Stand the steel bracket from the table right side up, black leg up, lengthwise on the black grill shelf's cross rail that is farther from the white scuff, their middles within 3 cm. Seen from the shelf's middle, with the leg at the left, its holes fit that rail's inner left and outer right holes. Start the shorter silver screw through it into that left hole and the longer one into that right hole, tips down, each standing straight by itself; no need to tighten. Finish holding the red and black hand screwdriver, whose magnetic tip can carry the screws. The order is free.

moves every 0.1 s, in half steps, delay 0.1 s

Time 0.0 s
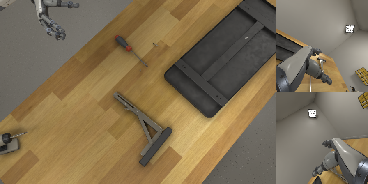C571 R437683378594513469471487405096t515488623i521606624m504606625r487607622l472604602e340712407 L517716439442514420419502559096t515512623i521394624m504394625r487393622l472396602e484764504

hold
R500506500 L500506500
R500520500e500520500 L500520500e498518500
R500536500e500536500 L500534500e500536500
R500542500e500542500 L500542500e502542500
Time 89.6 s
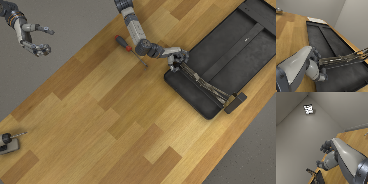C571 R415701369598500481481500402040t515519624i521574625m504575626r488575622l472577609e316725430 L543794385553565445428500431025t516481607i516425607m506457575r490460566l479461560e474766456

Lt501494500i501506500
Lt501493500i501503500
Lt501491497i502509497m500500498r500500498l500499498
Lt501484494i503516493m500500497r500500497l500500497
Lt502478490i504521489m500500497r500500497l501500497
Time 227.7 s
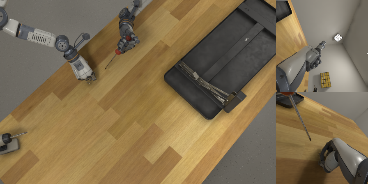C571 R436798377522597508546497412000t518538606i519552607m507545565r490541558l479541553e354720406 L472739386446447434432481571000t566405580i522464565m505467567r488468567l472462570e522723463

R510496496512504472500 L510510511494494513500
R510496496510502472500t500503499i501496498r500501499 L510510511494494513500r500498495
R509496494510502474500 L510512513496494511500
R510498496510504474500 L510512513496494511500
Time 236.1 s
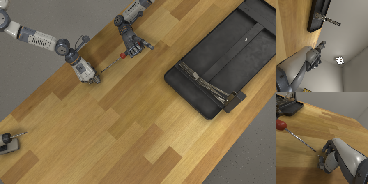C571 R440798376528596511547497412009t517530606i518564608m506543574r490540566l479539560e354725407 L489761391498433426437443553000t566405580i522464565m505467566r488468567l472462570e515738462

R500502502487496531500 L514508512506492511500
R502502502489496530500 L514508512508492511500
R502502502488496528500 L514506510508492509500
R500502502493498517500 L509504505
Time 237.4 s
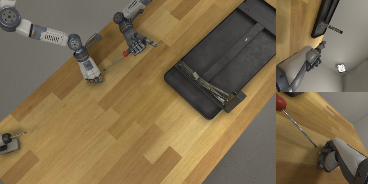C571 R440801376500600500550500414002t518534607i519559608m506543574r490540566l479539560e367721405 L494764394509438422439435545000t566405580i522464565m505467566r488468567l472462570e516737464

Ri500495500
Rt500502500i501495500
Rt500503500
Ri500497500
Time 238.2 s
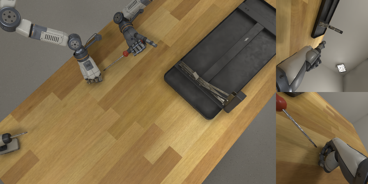C571 R440801376500600500550500414000t518537606i519552607m506543573r490540566l479539559e367721405 L494764394509438422439435545000t566405580i522464565m505467566r488468567l472462570e516737464

R498504502m500500497r500500497
Rm500500497r500500497l501500498
Rm500500497r500500497l500500498
hold
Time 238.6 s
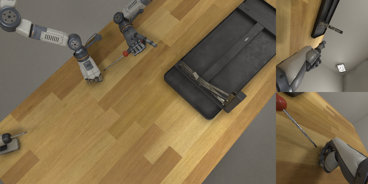C571 R440801376500600500550500414000t518537606i519552607m506544569r490540562l479539556e367722405 L494764394509438422439435545000t566405580i522464565m505467566r488468567l472462570e516737464

Rm500500497r500501498l500500498
R500500500
R500496500502500500500
R500494500503502491500m500501498r499501499l500501499
R498496498505504483500
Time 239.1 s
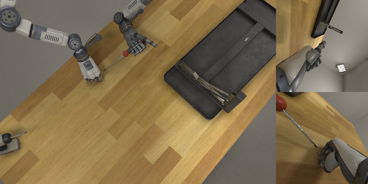C571 R440801376500600500550500414000t517537606i519552608m506544566r491540559l479539554e367721405 L494764394509438422439435545000t566405580i522464565m505467566r488468567l472462570e516737464

R498498498509504478500
R498496498508504476500t501503499r500501499l500501499
R498498498506504477500
R498500498506504477500
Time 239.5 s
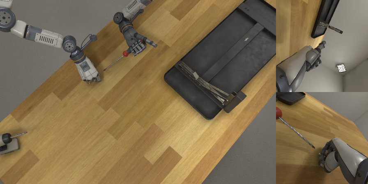C571 R440800376515599505547497412000t517538606i519552608m506545564r490541558l478541553e360723406 L494764394509438422439435545000t566405580i522464565m505467566r488468567l472462570e516737464

R498500498509504478500
R498500498509504478500
R498500498506506477500
R496500499507506479500
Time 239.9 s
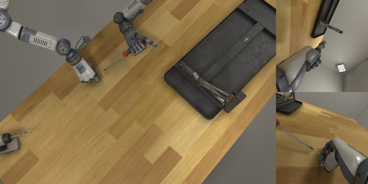C571 R440800376532594510544495410000t518538606i519552608m506545564r490542558l478541552e354727408 L494764394509438422439435545000t566405580i522464565m505467566r488468567l472462570e516737464

hold
R500500500501500496500
hold
hold
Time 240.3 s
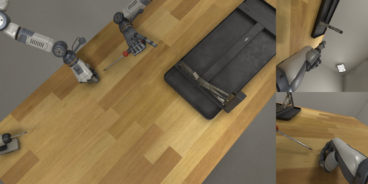C571 R440800376542590512541493409000t518538606i519552608m506545564r490542558l478541552e351730410 L494764394509438422439435545000t566405580i522464565m505467566r488468567l472462570e516737464

L499506494505500503500
L498512488508500509500
L497512484510500511500
L497514484510500509500
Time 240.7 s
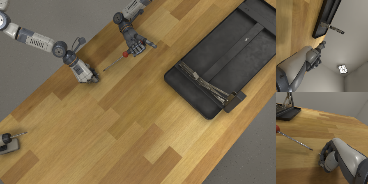C571 R440800376542590512541493409000t518538606i519552608m506545564r490542558l478541552e350731410 L494765393511440421441432543000t566405580i522464565m505467566r488468567l472462570e516737464

L499514484510500509500
L499514484510502511500
L497514484510502511500
L498514486510500509500
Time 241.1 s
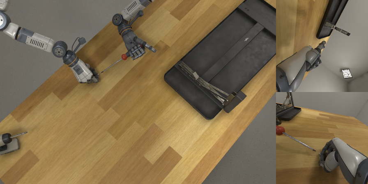C571 R440800376542590512541493409000t518538606i519552608m506545564r490542558l478541552e350731410 L494769389515447416446425538000t566405580i522464565m505467566r488468567l472462570e516737463

L499508492
L500502498502500502500
hold
hold
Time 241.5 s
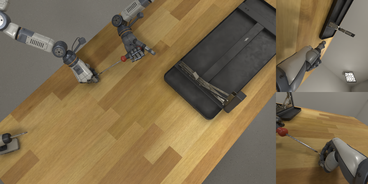C571 R440800376542590512541493409000t518538606i519552608m506545564r490542558l478541552e351731410 L493771387517451414449421535000t566405580i522464565m505467566r488468567l472462570e515737462

L498500500
L496502499
L496502499e496502490
L496500499
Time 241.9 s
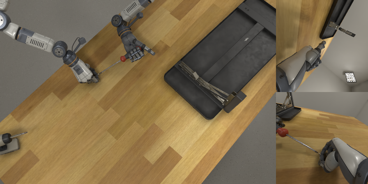C571 R440800376542590512541493409000t518538606i519552608m506545564r490542558l478541552e351731410 L493771387517451414449421535000t566405580i522464565m505467566r488468567l472462570e515738462

hold
hold
L500500500
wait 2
L500502500
L498502500
hold
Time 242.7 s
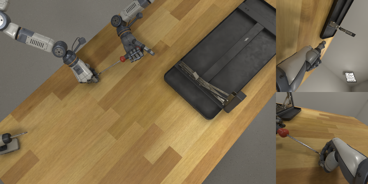C571 R440800376542590512541493409000t518538606i519552608m506545564r490542558l478541552e350731410 L492771387517451414449421535000t566405580i522464565m505467566r488468567l472462570e515738461

L498500498
hold
hold
hold
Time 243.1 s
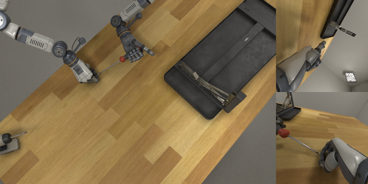C571 R440800376542590512541493409000t518538606i519552608m506545564r490542558l478541552e350731410 L492771386517451414449421535000t566405580i522464565m505467566r488468567l472462570e515738461

Rt500502500i501496497
hold
L498500498
hold
hold
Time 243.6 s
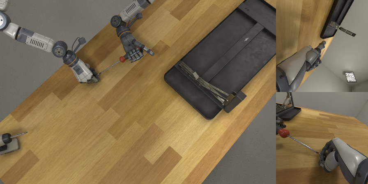C571 R440800376542590512541493409000t518537606i519552608m506545564r490542558l478541552e350731410 L492772386517451414449421535000t566405580i522464565m505467566r488468567l472462570e515738461

hold
L498500500
hold
hold
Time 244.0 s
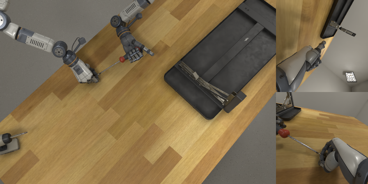C571 R440800376542590512541493409000t518537606i519552608m506545564r490542558l478541552e350731410 L492772386516451414449421535000t566405580i522464565m505467566r488468567l472462570e515738461

hold
hold
hold
hold
Rt500501500i500498499
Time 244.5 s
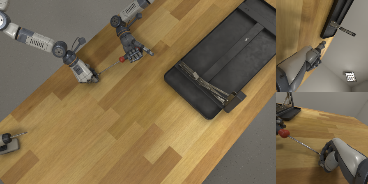C571 R440800376542590512541493409000t518537606i519552608m506545564r490542558l478541552e350731410 L492772386516451414449421535000t566405580i522464565m505467566r488468567l472462570e515739461

Rt501500500i500499500
Rt500498500i500502500
Rt500495500i500504500
Rt500490500i499512500m500500502r500500502l500500502
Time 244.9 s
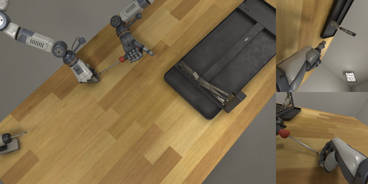C571 R440800376542590512541493409000t518537607i519552608m506545564r490542558l478541552e350731410 L491772386516452414449421535000t566405580i522464565m505467566r488468567l472462570e515739461

Rt500494501m500499506r500499504l500500503
Rt500497500i499507500m500499507l500500503
Rm500499507l501498504
Rr500500502
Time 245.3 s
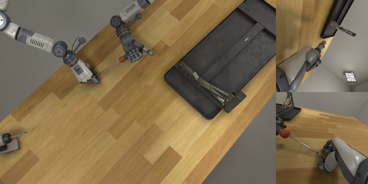C571 R440800376542590512541493409009t518529607i518564608m506543570r490541561l478541555e350731410 L492772386517451414449421535000t566405580i522464565m505467566r488468567l472462570e514739460

Rm500500503r500500502l501499503
Rr500500502l500500502
Rr500500502
Rr500500502
L500498500500500498500
Rr500499501 L500494500497502496500
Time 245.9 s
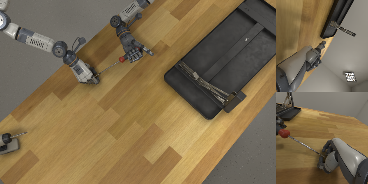C571 R440800376542590512541493409009t518530606i518564608m506543574r490541565l478539559e350731410 L492772386517451414449421535000t566405580i522464565m505467566r488468567l472462570e514739460

L500492502497502496500
L500492502497502496500
L500492502497502494500
L500490502497502494500
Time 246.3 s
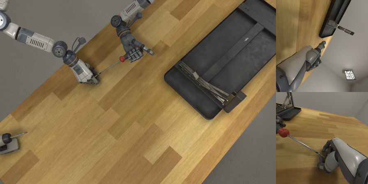C571 R440800376542590512541493409009t518530606i518564608m506543574r490540566l478539559e350731410 L491770387514449415447424537000t566405580i522464565m505467566r488468567l472462570e515738461

L500490502497502494500
L500492502497502494500
L502492502497502494500
L502490502497502496500
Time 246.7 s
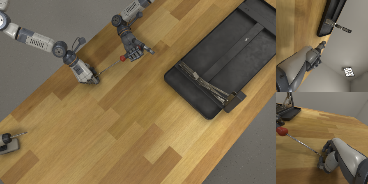C571 R440800376542590512541493409009t518530606i518564608m506543574r490540566l478539559e350731410 L491768387510447416444427539000t566405580i522464565m505467566r488468567l472462570e515738461

hold
L498496500500500498500
hold
hold
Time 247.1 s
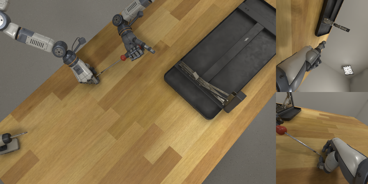C571 R440800376542590512541493409009t518530606i518564608m506543574r490540566l478539559e350731410 L491767387508446416443429541000t566405580i522464565m505467566r488468567l472462570e516737461

L500500500
L500492500497502496500
L498476498496506487500
L495464497494508479500
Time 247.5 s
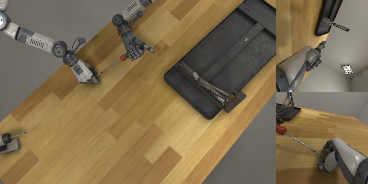C571 R440800376542590512541493409009t518530606i518564608m506543574r490540566l478539559e350731410 L491766387507445417442430542000t566405580i522464565m505467566r488468567l472462570e516737461

L493462495496508476500
L491462495498506478500
L491462493498506478500
L491462493498508476500
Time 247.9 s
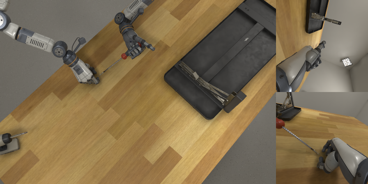C571 R440800376542590512541493409009t518530606i518564608m506543574r490540566l478539559e350731410 L489758386493443418434442547000t566405580i522464565m505467566r488468567l472462570e518733462

L489462492500508476500
L486464490502506477500
L486466490502506477500
L486468490504506477500
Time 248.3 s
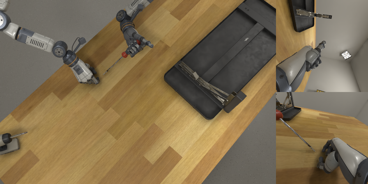C571 R440800376542590512541493409009t518530606i518564608m506543574r490540566l478539559e350731410 L486750385478446419427454550000t566405580i522464565m505467566r488468567l472462570e520728463

L484470488506506477500
L484472486506504477500
L481472485506504477500
L481474485509504478500
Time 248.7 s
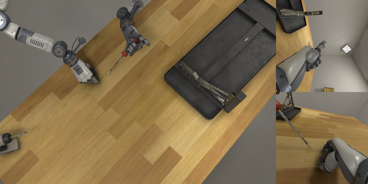C571 R440800376542590512541493409009t518530606i518564608m506543574r490540566l478539559e350731410 L482744382466454418422466552000t566405580i522464565m505467566r488468567l472462570e522724464

L481476485511502478500
L479480483510500476500
L479482483511500478500
L477484484511500478500
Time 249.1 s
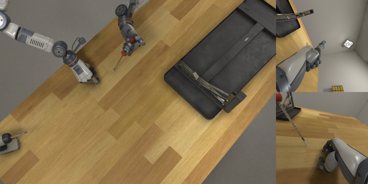C571 R440800376542590512541493409009t518530606i518564608m506543574r490540566l478539559e350731410 L478739378457467416417477551000t566405580i522464565m505467566r488468567l472462570e523721463

L477486482511500478500
L477490482511500478500e497498482
L477492482511498478500
L474494480511498478500
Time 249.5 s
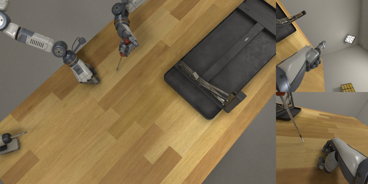C571 R440800376542590512541493409009t518530606i518564608m506543574r490540566l478539559e350731410 L472737374453481414414487550000t566405580i522464565m505467566r488468567l472462570e523720461

L472496480513498478500
L472500480511498478500
L472502480511498478500
L479500485509500482500
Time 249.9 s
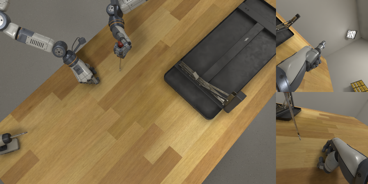C571 R440800376542590512541493409009t518530606i518564608m506543574r490540566l478539559e350731410 L467736370453497412412497547000t566405580i522464565m505467566r488468567l472462570e521723456

L489500494505500491500
hold
hold
hold
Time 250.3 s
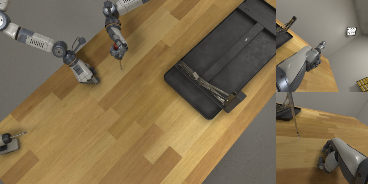C571 R440800376542590512541493409009t518530606i518564608m506543574r490540566l478539559e350731410 L464737368453504412412503547000t566405580i522464565m505467566r488468567l472462570e520724453

L510494500
L518486501500502500500
L525480502500504500500
L527480504500504500500
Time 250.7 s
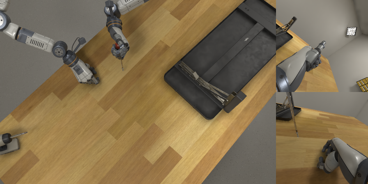C571 R440800376542590512541493409009t518530606i518564608m506543574r490540566l478539559e350731410 L466736368453504412412503547000t566405580i522464565m505467566r488468567l472462570e521722455

L533478503500504500500
L541476503500506500500
L549476504500508500500
L560478504500508500500
